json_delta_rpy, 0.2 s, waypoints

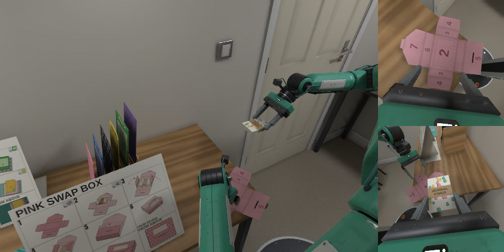R 467 -110 225, 28 70 -65, 93 -37 1, 63. L 435 182 73, 6 -45 -89, -99 -14 0, 100. Base. Camera 203 619 781, 52 -58 -62, -75 -67 -1

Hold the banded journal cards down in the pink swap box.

{"right": {"position": {"x": -27.1, "y": 68.7, "z": -43.2}, "rotation": {"roll": -1.4, "pitch": 0.9, "yaw": 16.3}, "grip": 0.45}, "left": {"position": {"x": 4.5, "y": 3.2, "z": 12.4}, "rotation": {"roll": -12.4, "pitch": -1.4, "yaw": 0.1}}, "base": {"forward": 0.0, "left": -0.5, "turn_left": 0.0}}
